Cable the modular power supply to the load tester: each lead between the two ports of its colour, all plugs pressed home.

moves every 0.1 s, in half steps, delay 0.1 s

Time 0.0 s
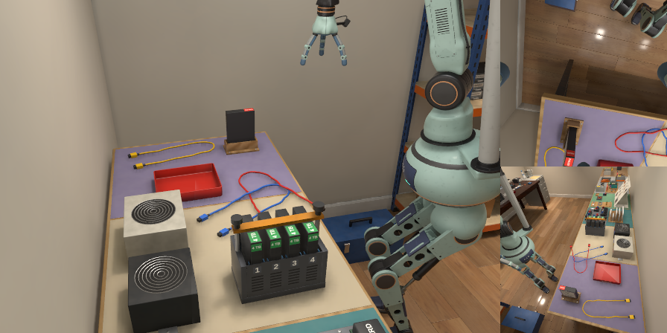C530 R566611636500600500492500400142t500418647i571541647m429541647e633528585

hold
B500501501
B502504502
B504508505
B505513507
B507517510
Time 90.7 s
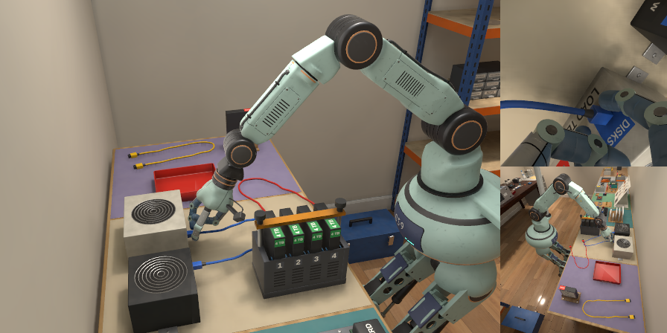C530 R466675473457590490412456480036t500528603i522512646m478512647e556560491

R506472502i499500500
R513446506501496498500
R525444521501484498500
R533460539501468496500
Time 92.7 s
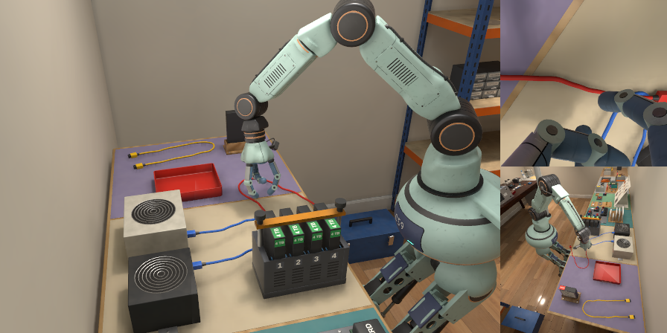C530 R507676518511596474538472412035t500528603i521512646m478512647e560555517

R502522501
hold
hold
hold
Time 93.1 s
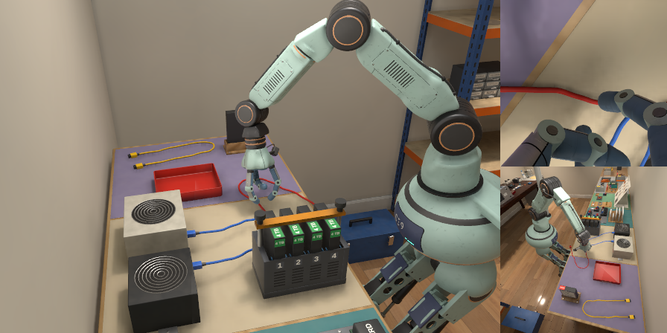C530 R507679518510596474538472412035t500528603i521512646m479512647e559557517

R496516499
R494530498503500499500
R496532499
R498524499
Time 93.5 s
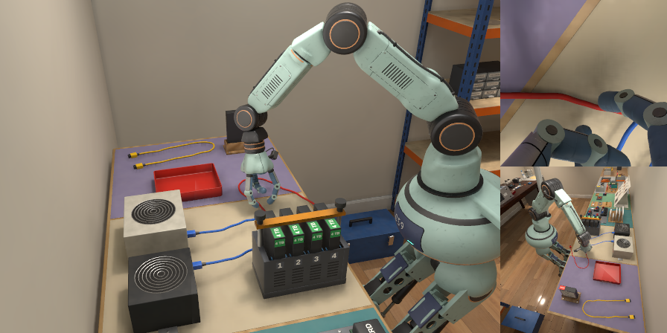C530 R507683518511596475538473411035t500528603i521512646m479512647e556560517

R500514500
hold
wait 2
Ri495498501m505498501
Ri490494496m510494496
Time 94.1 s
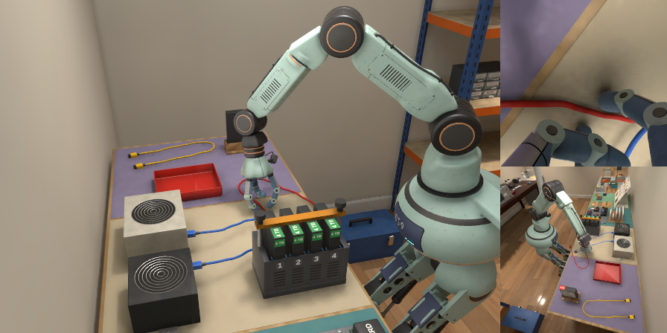C530 R507685518511596475538473411035t500528603i521512647m479512647e556561517

Ri490494496m510494496
Ri490494495m510494495
Ri490495495m510495495
Ri491495494m510495494
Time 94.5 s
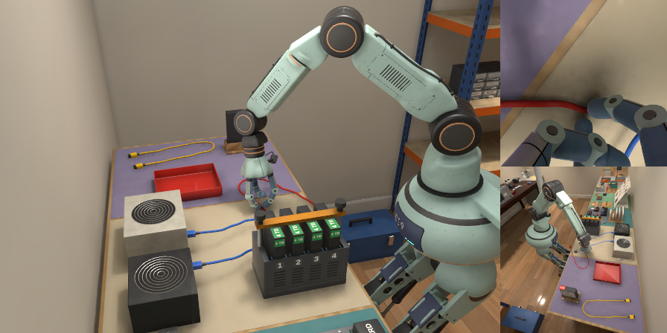C530 R507685518511596475538473411016t500528603i509505642m491505642e556561517

Ri491495494m509495494
Rt500500499i492495495m509495495
Rt500499498m508496495
Ri491497495m509497495
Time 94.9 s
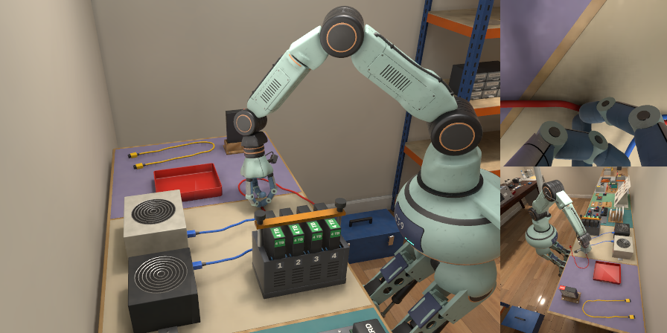C530 R507685518511596475538473411010t500528602i506500639m494500639e556561517

Rt500499498m509498495
Rt500500497i491498495
Rt500500498
R500504500m510498495
R500506500t500500501i490498495
R500506500
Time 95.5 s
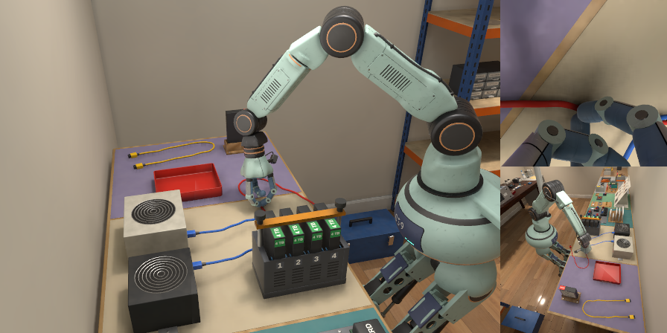C530 R507686518511596475538473411009t500527599i506499639m495499639e555561517

R499506502t500501502m510498494
R492506516
R487506532500502500500t500500498
R484506543500506500500t500499498i491496494m509496494
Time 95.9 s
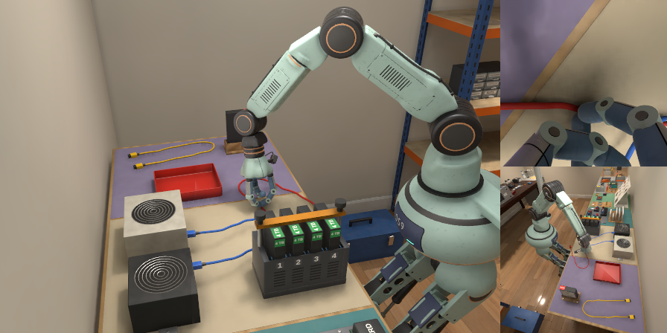C530 R506686520511596475537473411010t500528601i505503640m495502640e555562519

R480506546500506500500m509495494
R480506548502506501500t500499499m509495494
R482506549502506501500i492494494
R482506547500506500500t500500501
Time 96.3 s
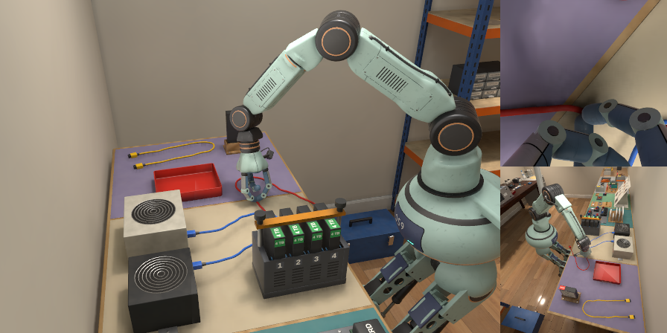C530 R502686529510596474534472410011t500527598i505505640m494504641e554565524

R480506548500506500500m508494494
R480506546502508501500t500501502
R480504546502508501500t500501502
R482506547502506501500t500501501
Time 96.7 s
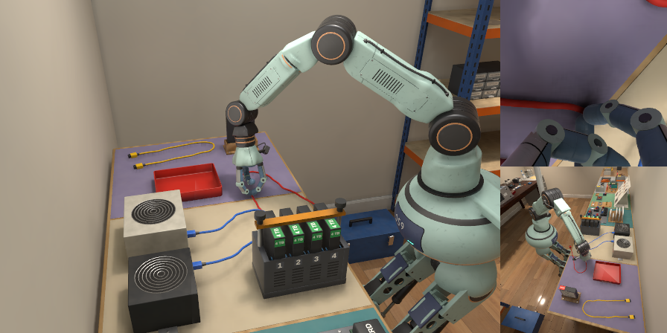C530 R498686538509596474529472408011t500527600i505505640m494504640e552569529

R483506545502506501500t500500498
R484504543t500499498
R485504539500504500500
R490504524t500499499
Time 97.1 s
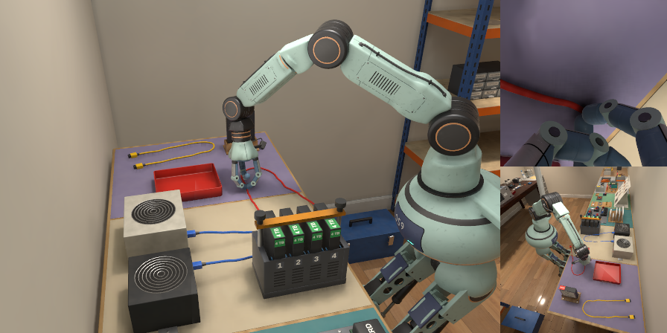C530 R495686546508596474526472407011t500527599i505504640m494503640e551573533

hold
Rt500500501m509496495
R499504504t500501501m509498495
R499500502t500501502m509498495
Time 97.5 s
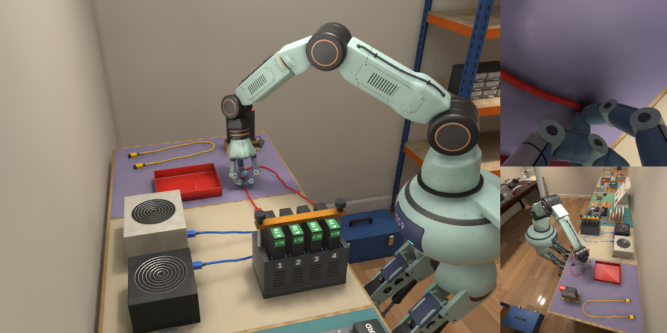C530 R494686548508596473525472407009t500527599i505504640m496499639e551574534

R501480498t500501502m509498495
R504456489m510499494
R509434467498496499500t500499498
R513424449496492501500t500499498m510500494
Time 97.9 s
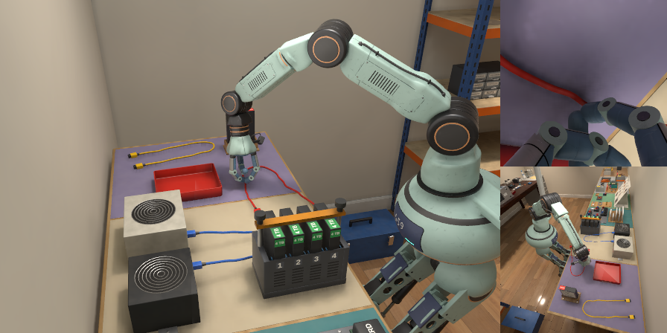C530 R495679546508596473525472407010t500528601i506502640m498495637e554568531

R518428434494490500500t500499498m508501496
R522442423492490497500
R522470417493490496500i493494495
R521498412493488496500i493494494
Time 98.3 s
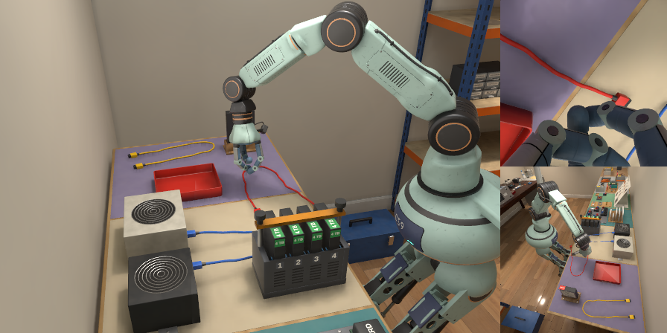C530 R499665531510595470532469411011t500527598i502504639m506492630e560557522

R519524424492490497500t500501501i493494494
R514542446492492497500t500501502i493494494
R508546471
R503544491i493494494
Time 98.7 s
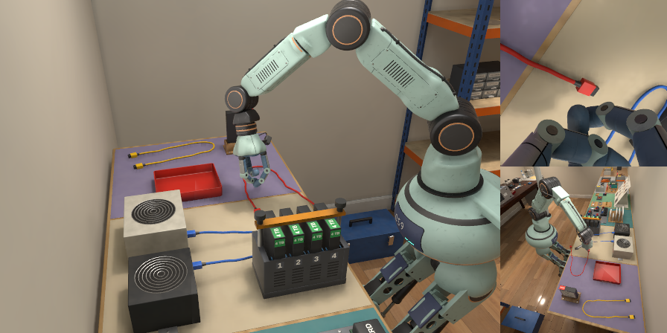C530 R503671516515593467537464415012t500528600i501503639m506491630e558559518

R501526498t500499498
Rt500499498
R500500500t500499498i493494494
hold
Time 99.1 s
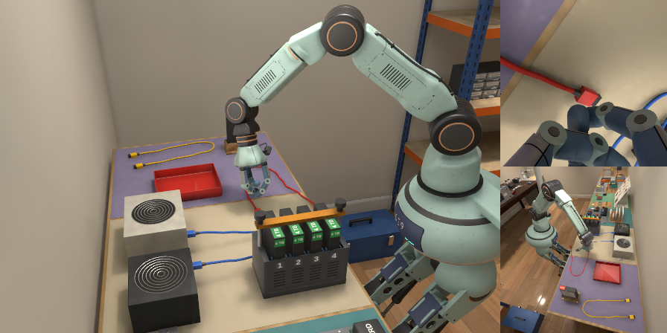C530 R503676516515593466537463415011t500527598i501503639m506491630e556560518

Ri505501504m497507506
Rt500500501i510504506m494509508
Rt500501501
Rt500501502i508502502m492507507
Rt500501502i507502501m491506507
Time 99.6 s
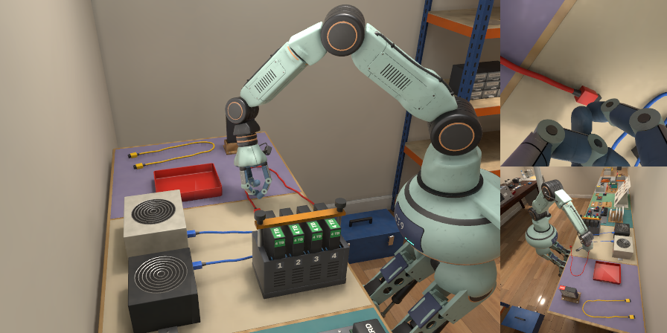C530 R503676516515593466537463415012t500527599i510507645m502498636e556560518

Ri507503501m491506506
Rt500499498i507504501m491506505
Rt500499498i507504501m492505503
Rt500499498m492505503
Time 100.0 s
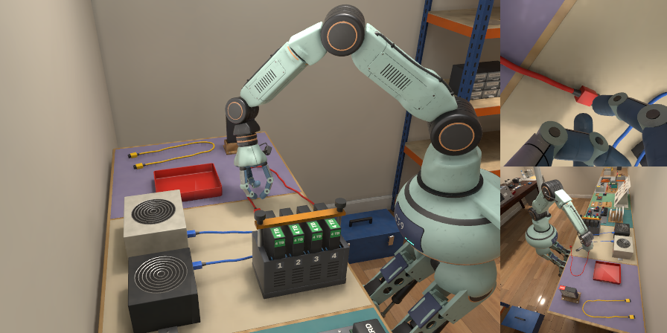C530 R503676516515593466537463415022t500528599i517510646m492505643e556560518

Rm492505503
Rm492505502
Rt500500501m492504502
hold
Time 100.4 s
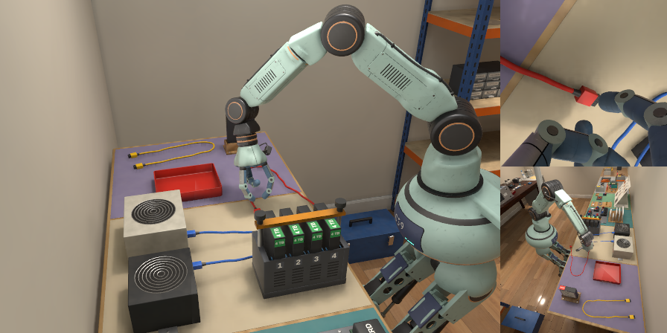C530 R503676516515593466537463415031t500527598i521513646m483510646e556560518

R500504500t500501502
R500526494498508499500t500501502
R500546487498514499500t500501502
R501546492500510500500t500501502
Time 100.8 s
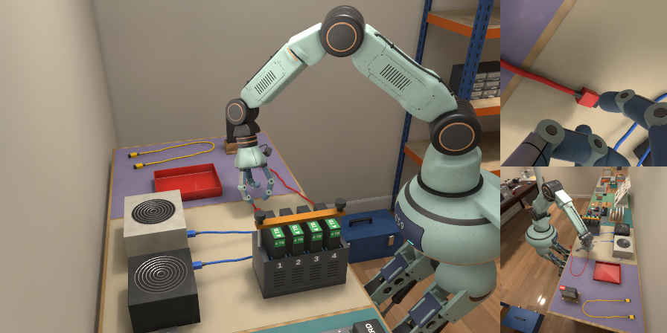C530 R503679515514593465534462414035t500528600i521513646m479512647e555563519

R501536496
R500520500t500500501
R500506500
hold
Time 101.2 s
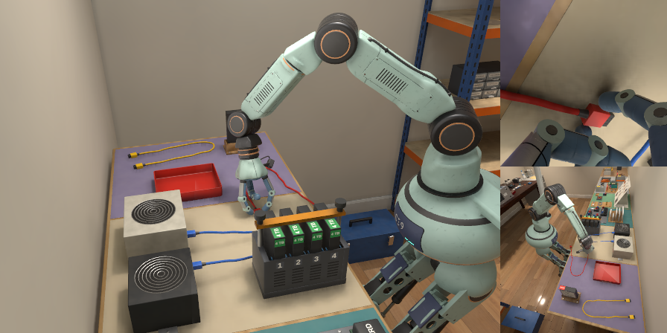C530 R503686514512593465531463413036t500528602i521513646m479512647e553565519

Rm499500500
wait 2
R498498499
Ri500499501m498500501
Rm499500500
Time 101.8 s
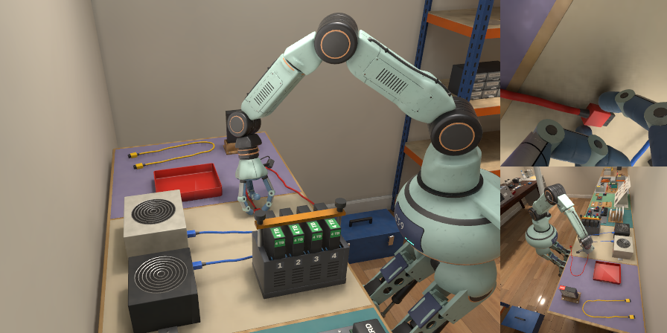C530 R503685514512593465531463413036t500528602i521513646m478512647e553565519

Rm501500500
Rm501500500
Ri501501499m505498501
Ri495497501m510494496
Ri489494495m511494495
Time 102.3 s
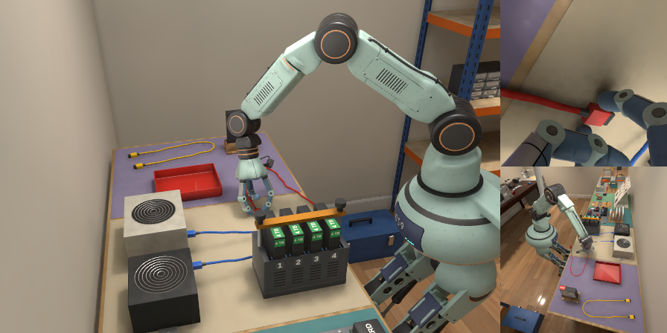C530 R503685514512593465531463413033t500528602i521512647m481511647e553565519

Rm506497500
R499502502i498499499m510494495
Ri492496497
Ri489495495
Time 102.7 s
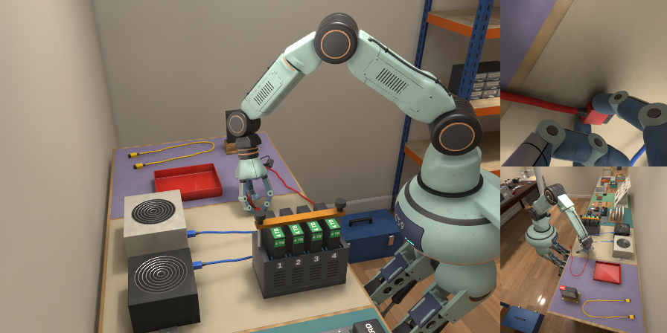C530 R503685514512593465531463413025t500528602i519509646m487505644e553565519

Rm507499496
Ri487494493m506502497
Ri488495494m507503498
hold
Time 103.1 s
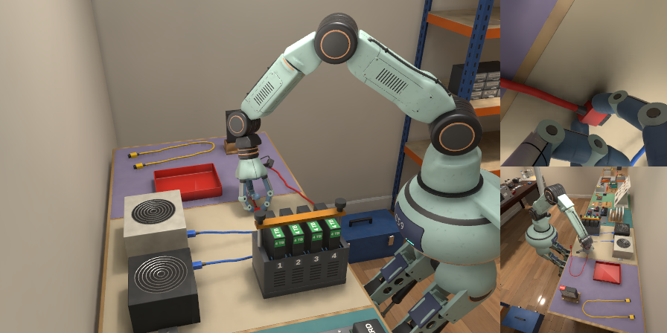C530 R503686514512593465531463413025t500528602i517507645m486504643e553565519

Ri490496495
hold
R499496497
R492480491500502500500
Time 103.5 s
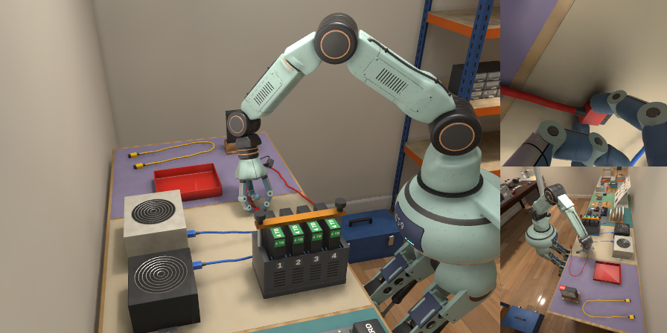C530 R503685514512593465531463413025t500528602i517506644m486505644e553565519

R485464487500508500500
R479466482500522500500
R472478482498538499500
R470486484498548499500
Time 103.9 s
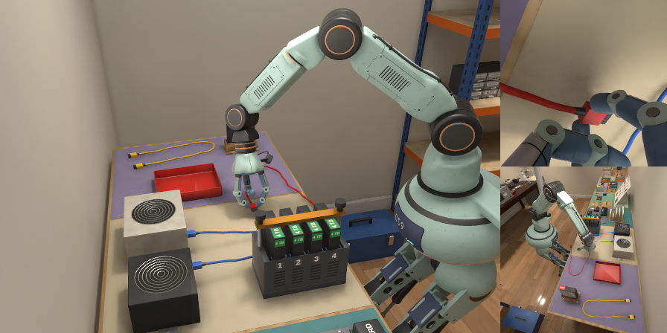C530 R498679510507593463516462409025t500528602i517506644m486505644e555562517

R470490484500552500500
R470490484500554500500
R471492486499554502500
R468494487499554502500
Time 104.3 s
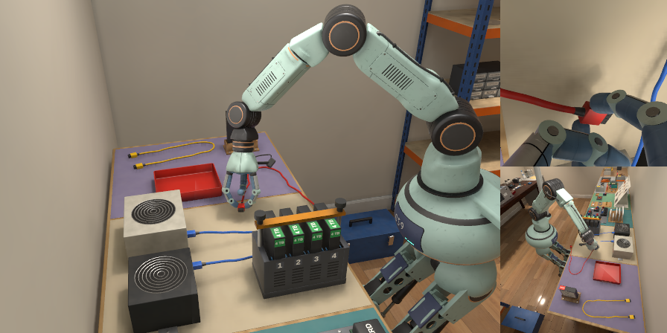C530 R491677507492593463479462410025t500528602i517506644m486505644e557559515

R466492487500552500500
R466492489500552500500
R466494489499554502500
R465496490499554502500
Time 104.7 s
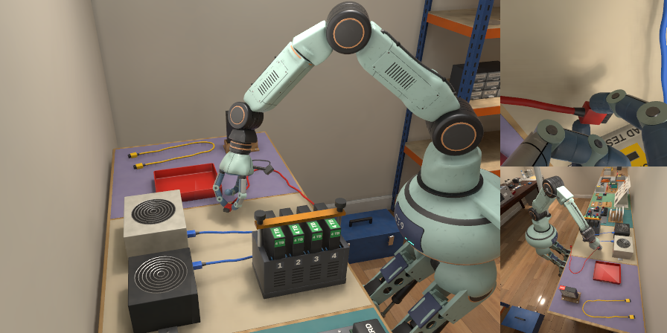C530 R483675504478593470445462425025t500528602i517505644m486506644e558557512

R465494490500554500500
R463494490500554500500
R463494490500554500500
R463496490499554502500
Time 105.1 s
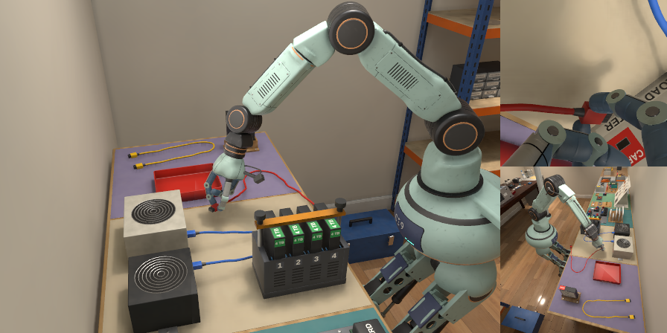C530 R475674503468593481420463453025t500528602i517505644m486506644e558557508

R461496489499552502500
R460498489500546500500
R460498489500538500500
R465500490499524502500
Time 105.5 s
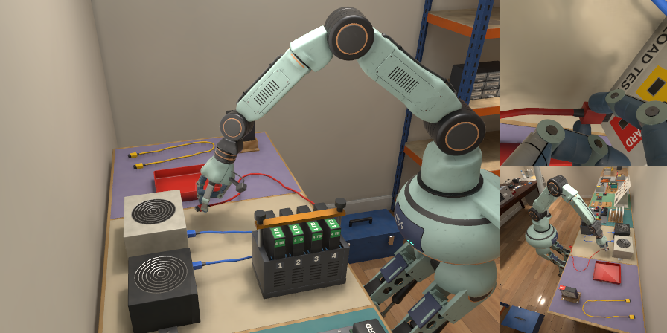C530 R466674501464593493409463483025t500528602i517504644m485507645e555560503

R471502492499512502500
R484502497
hold
R500500500
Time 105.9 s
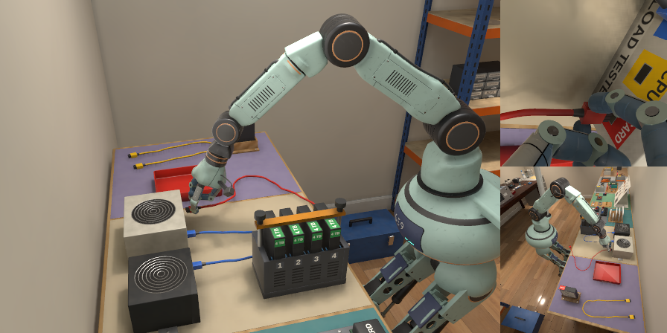C530 R462674500463593495408462487025t500528602i517504644m485507645e554562503

hold
R500500500501502498500
R499500496504512495500
R496500492507522492500
R494500492506522494500
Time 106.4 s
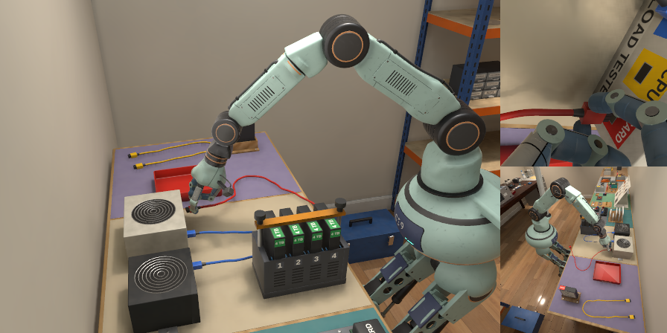C530 R462674500465594499407465492025t500528602i517504644m485507645e553563501

R491500497506516496500
R492500497503508497500
R498500499
hold
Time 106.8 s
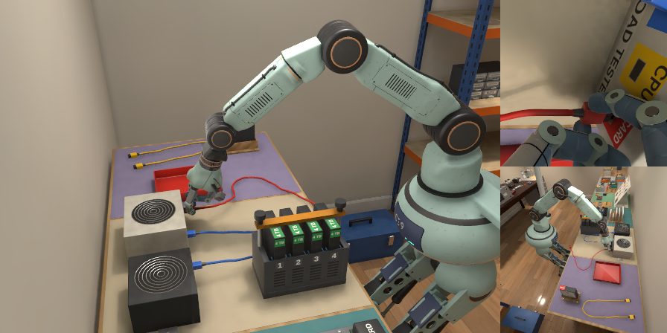C530 R461674499468595505405468501025t500528602i517504644m485507645e552565499

hold
hold
hold
hold
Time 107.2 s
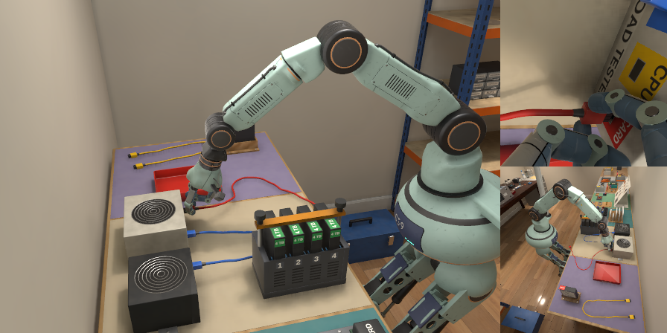C530 R461674499468595505405468501025t500528602i517504644m485507645e552565499

hold
R497500501
R495500503
R496502501
R494502498
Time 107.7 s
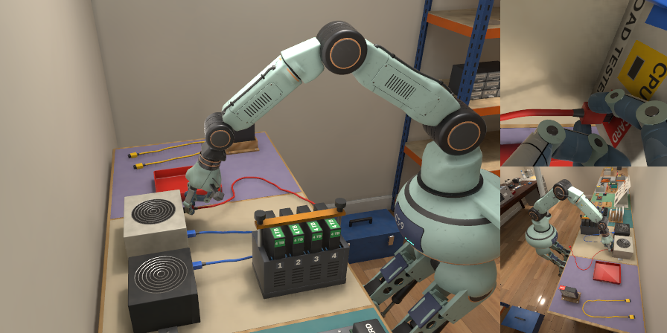C530 R460674499468595505405468501025t500528602i517504644m485507645e551566499

R494500498
R492500497501500503500
R492500497500500506500
R494500498497500508500
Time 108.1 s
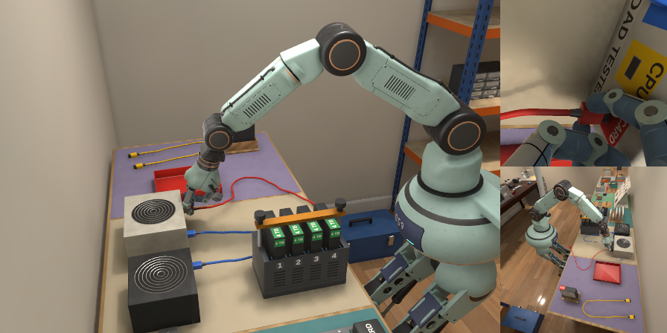C530 R459674499466594506406466500024t500528602i516502643m485506645e551566499

R496500501498500506500
hold
hold
hold
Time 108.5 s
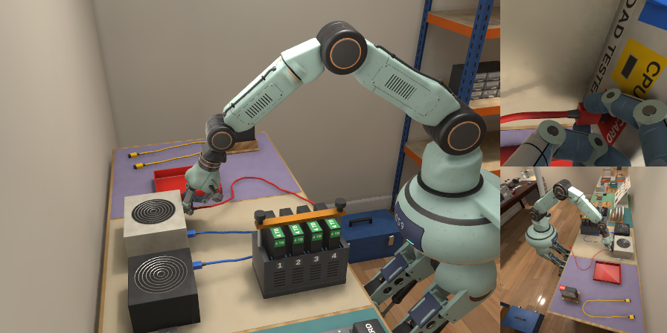C530 R458674499464593505407464501024t500528602i515500642m485507645e551566499

hold
hold
R498500499
hold
hold
